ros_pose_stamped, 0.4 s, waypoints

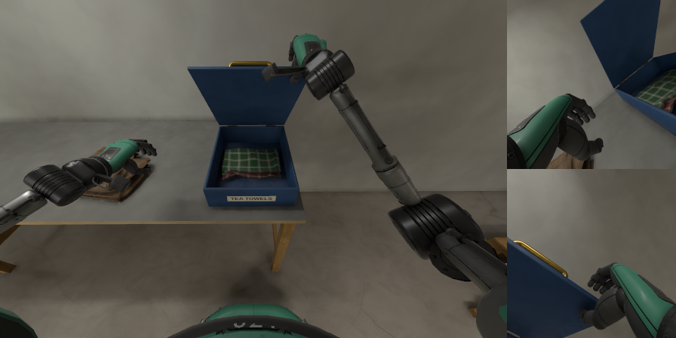R 652 -113 440, 78 2 -63, 63 1 78, 44, tips 15 17 125, 21 75 125, 4 75 125, -12 75 122, -27 77 109. L 496 326 220, 52 -8 -85, -84 13 -53, 39, tips 15 -20 124, 21 -74 125, 4 -74 125, -13 -75 122, -27 -76 110. Base. Head 0 42. Camera 107 0 578, 71 0 -71, 0 -100 0
right_pose: {position: {x: 0.6518, y: -0.1126, z: 0.4396}, orientation: {x: 0.632, y: 0.644, z: 0.309, w: 0.300}}
right_gripper: {position: 0.0437}
right_thumb: {thumb_x: 0.0150, thumb_y: 0.0166, thumb_z: 0.1248}
right_index: {index_x: 0.0210, index_y: 0.0754, index_z: 0.1253}
right_middle: {middle_x: 0.0040, middle_y: 0.0753, middle_z: 0.1254}
right_ring: {ring_x: -0.0123, ring_y: 0.0755, ring_z: 0.1218}
right_little: {little_x: -0.0274, little_y: 0.0775, little_z: 0.1091}
left_pose: {position: {x: 0.4962, y: 0.3264, z: 0.2200}, orientation: {x: -0.627, y: 0.729, z: -0.208, w: 0.178}}
left_gripper: {position: 0.0393}
left_thumb: {thumb_x: 0.0151, thumb_y: -0.0197, thumb_z: 0.1242}
left_index: {index_x: 0.0211, index_y: -0.0741, index_z: 0.1252}
left_middle: {middle_x: 0.0038, middle_y: -0.0740, middle_z: 0.1253}
left_ring: {ring_x: -0.0126, ring_y: -0.0747, ring_z: 0.1218}
left_little: {little_x: -0.0273, little_y: -0.0763, little_z: 0.1096}
base: {forward: 0.0000, left: 0.0000, turn_left: 0.000}
head: {pan: 0.001, tilt: 0.733}

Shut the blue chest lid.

right_pose: {position: {x: 0.6109, y: -0.1138, z: 0.4016}, orientation: {x: 0.628, y: 0.637, z: 0.320, w: 0.312}}
right_gripper: {position: 0.0294}
right_thumb: {thumb_x: 0.0160, thumb_y: 0.0294, thumb_z: 0.1223}
right_index: {index_x: 0.0211, index_y: 0.0701, index_z: 0.1243}
right_middle: {middle_x: 0.0040, middle_y: 0.0726, middle_z: 0.1244}
right_ring: {ring_x: -0.0124, ring_y: 0.0696, ring_z: 0.1218}
right_little: {little_x: -0.0276, little_y: 0.0717, little_z: 0.1091}
left_pose: {position: {x: 0.4961, y: 0.3265, z: 0.2200}, orientation: {x: -0.627, y: 0.729, z: -0.208, w: 0.178}}
left_gripper: {position: 0.0395}
left_thumb: {thumb_x: 0.0152, thumb_y: -0.0196, thumb_z: 0.1242}
left_index: {index_x: 0.0211, index_y: -0.0742, index_z: 0.1252}
left_middle: {middle_x: 0.0038, middle_y: -0.0741, middle_z: 0.1253}
left_ring: {ring_x: -0.0125, ring_y: -0.0748, ring_z: 0.1218}
left_little: {little_x: -0.0273, little_y: -0.0764, little_z: 0.1095}
base: {forward: 0.0001, left: 0.0000, turn_left: 0.000}
head: {pan: -0.001, tilt: 0.733}
